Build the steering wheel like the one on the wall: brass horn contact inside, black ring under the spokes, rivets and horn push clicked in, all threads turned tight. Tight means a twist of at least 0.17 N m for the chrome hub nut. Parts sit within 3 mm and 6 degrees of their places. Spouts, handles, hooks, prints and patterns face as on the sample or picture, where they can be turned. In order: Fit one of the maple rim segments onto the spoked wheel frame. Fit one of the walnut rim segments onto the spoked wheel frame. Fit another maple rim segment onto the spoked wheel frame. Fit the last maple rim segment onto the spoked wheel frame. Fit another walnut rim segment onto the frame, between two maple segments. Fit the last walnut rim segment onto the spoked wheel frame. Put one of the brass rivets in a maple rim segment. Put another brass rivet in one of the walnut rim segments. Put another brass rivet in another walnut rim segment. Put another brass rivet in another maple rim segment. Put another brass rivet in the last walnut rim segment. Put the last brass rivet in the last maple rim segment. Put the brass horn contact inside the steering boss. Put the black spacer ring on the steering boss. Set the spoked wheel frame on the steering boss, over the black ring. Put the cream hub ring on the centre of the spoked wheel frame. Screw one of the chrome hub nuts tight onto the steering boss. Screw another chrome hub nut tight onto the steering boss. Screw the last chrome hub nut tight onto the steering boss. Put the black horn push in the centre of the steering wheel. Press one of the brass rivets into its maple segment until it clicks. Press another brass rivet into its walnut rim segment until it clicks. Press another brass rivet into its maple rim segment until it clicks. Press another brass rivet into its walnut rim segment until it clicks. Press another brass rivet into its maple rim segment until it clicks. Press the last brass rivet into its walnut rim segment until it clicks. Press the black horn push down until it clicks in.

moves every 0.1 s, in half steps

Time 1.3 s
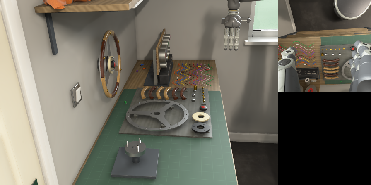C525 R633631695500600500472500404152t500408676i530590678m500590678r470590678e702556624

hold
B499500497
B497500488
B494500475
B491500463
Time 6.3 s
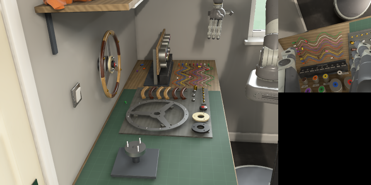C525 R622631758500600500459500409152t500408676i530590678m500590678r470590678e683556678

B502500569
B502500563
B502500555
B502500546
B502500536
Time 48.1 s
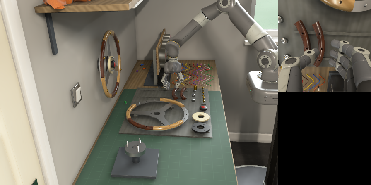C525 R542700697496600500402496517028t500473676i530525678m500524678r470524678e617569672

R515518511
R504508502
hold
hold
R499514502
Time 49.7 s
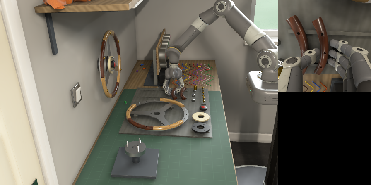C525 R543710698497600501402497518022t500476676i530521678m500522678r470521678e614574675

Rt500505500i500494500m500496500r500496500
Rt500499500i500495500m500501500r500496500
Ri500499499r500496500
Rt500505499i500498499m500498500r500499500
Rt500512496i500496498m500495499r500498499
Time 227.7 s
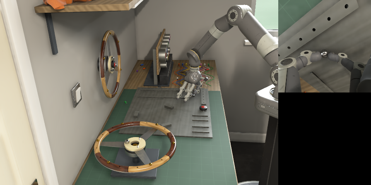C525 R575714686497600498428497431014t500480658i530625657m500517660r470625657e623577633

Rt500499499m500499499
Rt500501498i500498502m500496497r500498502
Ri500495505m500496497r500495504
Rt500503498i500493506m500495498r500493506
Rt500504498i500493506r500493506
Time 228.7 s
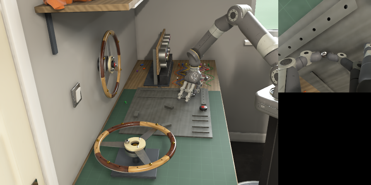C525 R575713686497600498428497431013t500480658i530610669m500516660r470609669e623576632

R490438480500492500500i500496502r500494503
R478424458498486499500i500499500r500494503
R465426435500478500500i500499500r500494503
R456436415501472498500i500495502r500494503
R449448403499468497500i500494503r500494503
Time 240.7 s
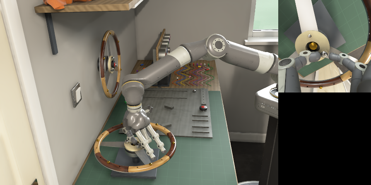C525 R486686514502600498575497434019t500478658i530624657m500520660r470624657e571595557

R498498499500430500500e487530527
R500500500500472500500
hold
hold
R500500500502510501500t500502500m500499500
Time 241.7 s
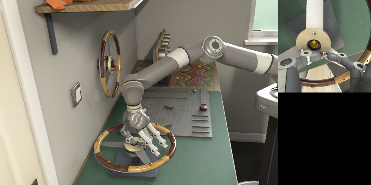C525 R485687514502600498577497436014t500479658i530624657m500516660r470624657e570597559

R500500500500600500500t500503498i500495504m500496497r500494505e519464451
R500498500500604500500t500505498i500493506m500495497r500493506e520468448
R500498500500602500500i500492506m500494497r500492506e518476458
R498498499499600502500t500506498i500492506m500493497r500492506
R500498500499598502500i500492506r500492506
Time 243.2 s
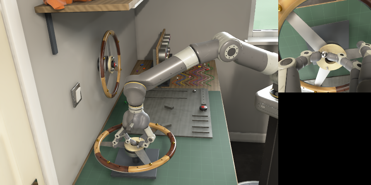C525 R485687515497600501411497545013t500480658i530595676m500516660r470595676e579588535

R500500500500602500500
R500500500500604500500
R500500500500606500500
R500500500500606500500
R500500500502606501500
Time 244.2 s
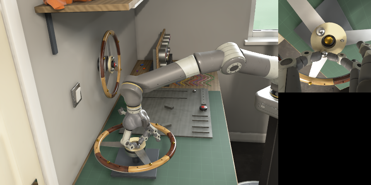C525 R485687515502600502582497558013t500480658i530595676m500516660r470595676e580596523

R500500500500608500500
R500500500500606500500
R500500500500574500500
R500500500500530500500
hold
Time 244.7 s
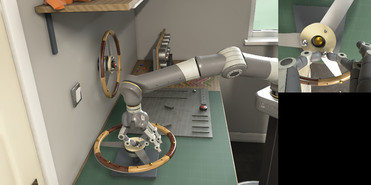C525 R485687515503600499599497486013t500480658i530595676m500516660r470595677e580599520

hold
R500500500500492500500t500504498m500494497
R500500500500484500500t500501499m500499499
R500500500500480500500t500499500m500501500
R499500502500474500500t500497500m500503500
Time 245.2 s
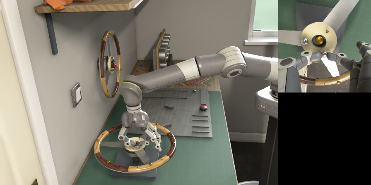C525 R485687514503600500600497496013t500480658i530595676m500516660r470595677e580599520

R501498503500442500500t500496500m500504500
R502498501500408500500t500497500i500513494r500514493
R500498500500394500500t500499500i500517491r500517491
R500500500500392500500i500520488r500521487
R499500502500392500500i500516489r500517488
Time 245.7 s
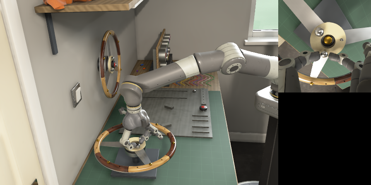C525 R485687515502600502571497570020t500477658i530610668m500520660r470611668e580596524

R500500500500392500500i500513491r500510492
R500500500500392500500i500508493r500507494
R498500499500392500500i500504496r500505496
R499498502500392500500i500503497
R500500500500392500500i500503497
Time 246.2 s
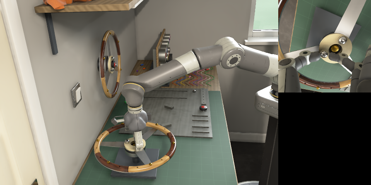C525 R485687515499600503474497597020t500477658i530620661m500520660r470623658e580591529

R500498500500394500500i500503497e497482530
R500500500500398500500i500503497
R500500500500398500500i500503497
R500500500500398500500i500503497
R499498497500398500500
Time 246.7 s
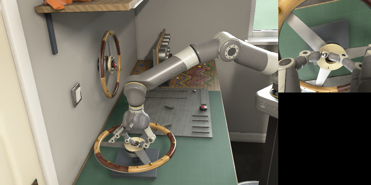C525 R485687515497600501405496529020t500477658i530618663m500520660r470625657e579588536

R500498500500398500500i500507494
R500500500501398498500
R500500500501400498500i500508493
R500500500500402500500i500503497
R501500498500402500500
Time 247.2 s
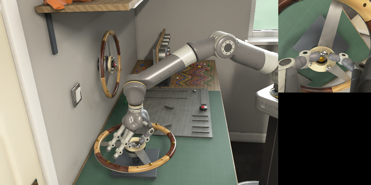C525 R485686515497600498422497437020t500477658i530625657m500520660r470625657e577588543

R501500498500402500500
R500500500500404500500
R502500501500404500500
R502500501500402500500e489512523
R503500499501400498500
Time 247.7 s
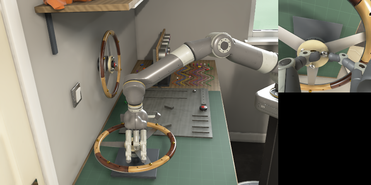C525 R485686514499600497506497400020t500477658i530625657m500520660r470625657e575590549

R500500500501398498500e484526534
R500500500500396500500e480532552
R501500503500396500500e480536552
R500500500500400500500e482540542
R498500499500432500500
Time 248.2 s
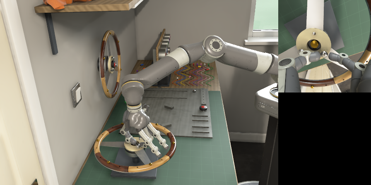C525 R486686514502600498587497451020t500477658i530625657m500520660r470625657e570598561

R500500500e497510507
R503498499500496500500e498504504
hold
R500500500
R500500500500502500500t500503500m500497500
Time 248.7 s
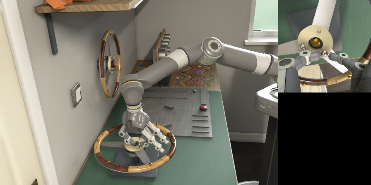C525 R485686515502600499592497461020t500477658i530625657m500520660r470625657e569600562

R500500500500508500500t500505500m500495500
R500500500500516500500t500505500m500495500
R500500500500518500500t500504500m500495500
R501500498500522500500t500500499m500498499
R501502498500548500500t500502498i500497502m500495497r500498502e506484487
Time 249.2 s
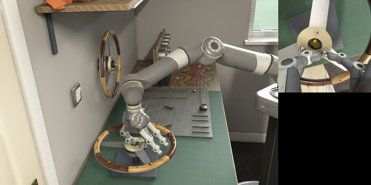C525 R485686515502600498586497448013t500480659i530625657m500516661r470625657e569599562

R501502498500582500500t500504497i500493506m500493496r500494505e513468468
R501498498500598500500t500504497i500493506m500493496r500493506e519462456
R500498500500602500500t500505497i500492506m500492496r500492506e520464448
R500498500500602500500t500506497i500492506r500492506e522468444
R500498500500600500500i500492506r500492506
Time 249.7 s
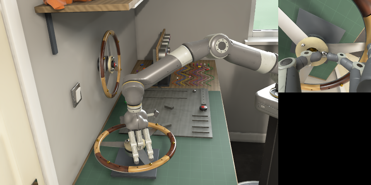C525 R485687514500600497513497401012t500480658i530615665m500515660r470615665e574591549

R500498500500598500500i500492505r500492505
R500498500500598500500i500492505r500492505
R500498500502598501500i500492505r500492505
R500498500502598501500i500492505r500492505
R500498500499598502500i500492504r500493504
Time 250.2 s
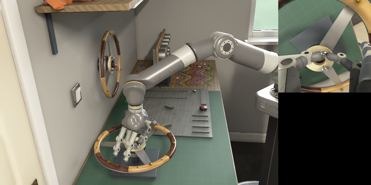C525 R485687514498600498426497432012t500480658i530603673m500515660r470603673e577588543

R500498500499600502500
R500498500500602500500
R500498500500604500500i500497501r500498501
R500498500500604500500
R500498500500602500500
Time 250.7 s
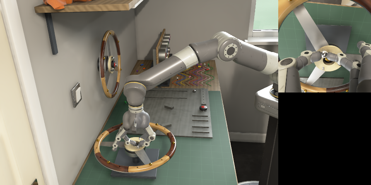C525 R485687515497600501403497525012t500480658i530595676m500515660r470598675e579588536

R500498500500602500500
R500498500502604501500
R500498500502606501500
R500498500499608502500
R500498500499608502500
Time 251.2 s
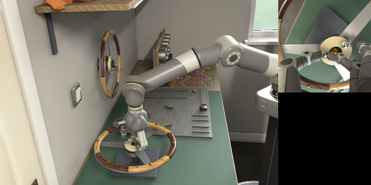C525 R485687515499600503470497595012t500481658i530595676m500515660r470598675e580591529

R500500500500608500500
R500500500500608500500
R500500500500608500500
R500500500500608500500
R500500500500608500500
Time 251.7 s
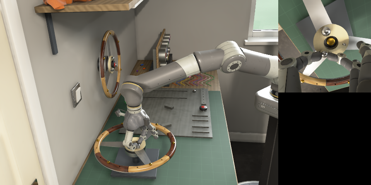C525 R485687515501600502568498574012t500481658i530595676m500516661r470598675e580595524

R500500500500608500500
R500500500500608500500
R500500500500606500500
R500500500500574500500
R500500500500530500500
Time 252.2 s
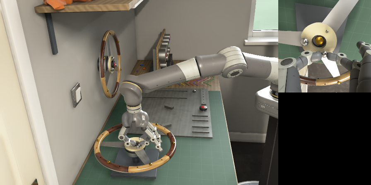C525 R485687515502600500599498488012t500481658i530595676m500516661r470598675e581599519

R500498500500506500500
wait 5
R500496500
hold
hold
R500498500500492500500t500503498m500494497
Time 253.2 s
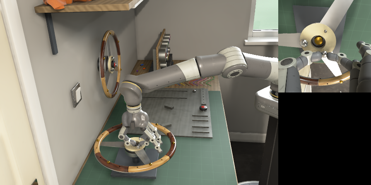C525 R485687515502600500599497486012t500481658i530595676m500516661r470598675e581599519

R500498500500484500500t500501499m500499499
R500498500500480500500t500499500m500501500
R500498500500474500500t500497500m500503500
R501498503500442500500t500496500m500504500
R501500503500408500500i500510495m500504500r500509495
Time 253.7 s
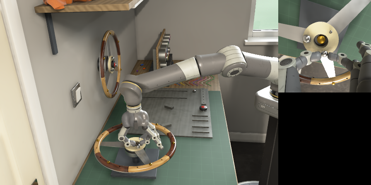C525 R485686515502600500599498516016t500479658i530595676m500518661r470598675e580598521

R500500500500394500500i500519489r500516491
R500500500501392498500i500520488r500520487
R500500500501392498500t500500499i500518488r500516488
R500500500500392500500i500512491m500500499
R499500502500392500500i500508494r500508493
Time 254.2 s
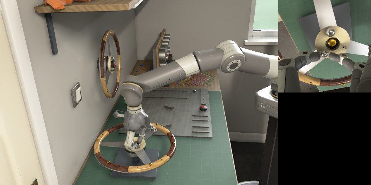C525 R485686515501600503536497593020t500477658i530620661m500521661r470618663e580594525

R500500500500392500500r500505496
R500500500500394500500i500502498r500505496
R500500500500394500500r500504496
R500498500500394500500i500501499
R500498500500396500500r500503497
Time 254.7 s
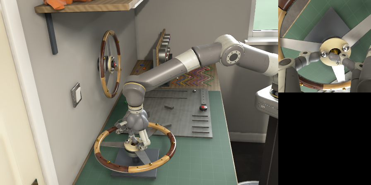C525 R485686515498600503438497578020t500478657i530621660m500520660r470622660e580589531

R500500500500398500500i500505496r500505496
R500500500500398500500i500503497
R500500500501398498500i500501499r500502498
R498500499501398498500
R498500499500398500500
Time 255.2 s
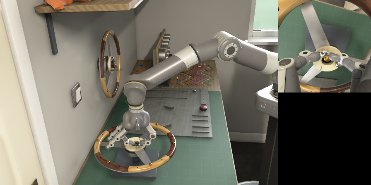C525 R485686515497600500401497490020t500477657i530625657m500520660r470625657e578588538

R500500500500400500500
R503500499500402500500
R501500498500402500500
R500500500500402500500
R500500500501404498500
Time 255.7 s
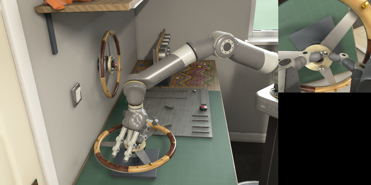C525 R485686514498600497452497413020t500477657i530625657m500520660r470625657e576588545

R502500501501404498500
R502500501500402500500
R503500499500402500500e487514532
R501500498500398500500e480526548
R500500500500394500500e475534552
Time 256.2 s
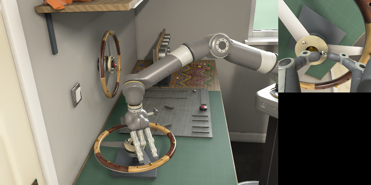C525 R485687514501600497544497410020t500477657i530625657m500520660r470625657e573592553

R499500502500394500500e479538550
R500500500500400500500e480542542
R500500500500434500500e488528525
R500500500500476500500
hold
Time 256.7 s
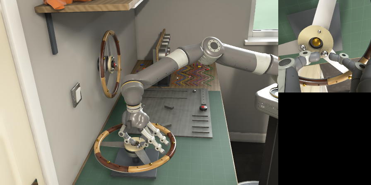C525 R485686515502600498592497461020t500477657i530625657m500520660r470625657e569599562

hold
hold
hold
hold
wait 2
R500502500500508500500t500504500m500495500
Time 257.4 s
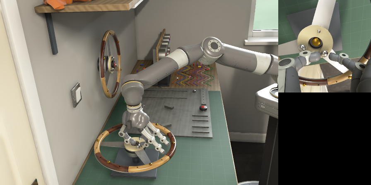C525 R485686514502600498591497460020t500478657i530625657m500520660r470625657e569599562

R500500500500516500500
R500500500500518500500t500504500m500495500
R502500501500526500500t500499500m500495500
R503500499500556500500t500502499i500499501m500494497r500499501e505482485
R501502498500586500500t500510494i500496504m500483490r500494505e514466460
